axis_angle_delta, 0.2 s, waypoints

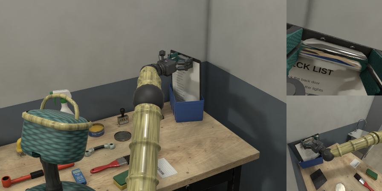R 1132 -111 321, 83 -56 4, -56 -83 0, 100. Camera -619 -514 1013, 84 30 -45, 32 -95 -4

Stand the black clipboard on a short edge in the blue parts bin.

position: -1.2 0.9 -0.1; rotation: -0.62 -0.77 -0.17 2.9; gripper: 9.0
